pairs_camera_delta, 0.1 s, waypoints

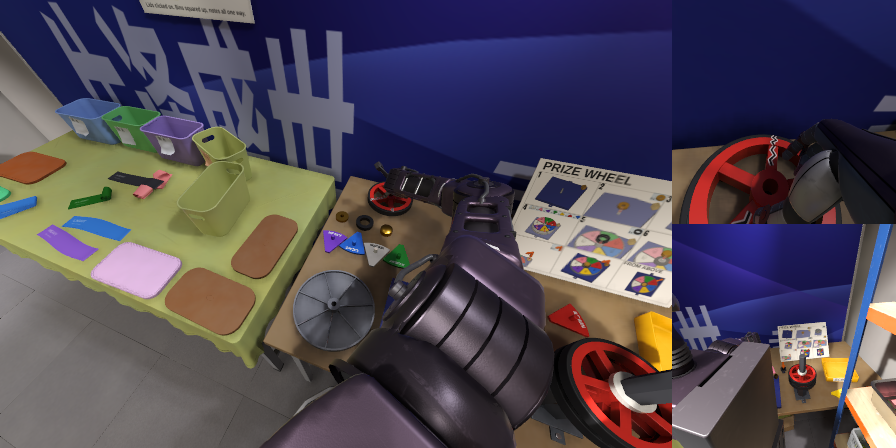R 199 -111 865, -24 29 93, 84 -41 35, 37, tips 13 5 105, 13 73 106, 5 37 63, -8 34 56, -18 33 50. Base. Head -48 50. Camera 639, 0 -64 -77

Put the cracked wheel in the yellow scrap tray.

position x=-2 y=+11 z=+14 rotation rx=+0.5 ry=-0.5 rz=-0.5 grip=+1 thumb thumb_x=+0 thumb_y=+0 thumb_z=+0 index index_x=+0 index_y=+0 index_z=+0 middle middle_x=+0 middle_y=+0 middle_z=+0 ring ring_x=+0 ring_y=+0 ring_z=+0 little little_x=+0 little_y=+0 little_z=+0
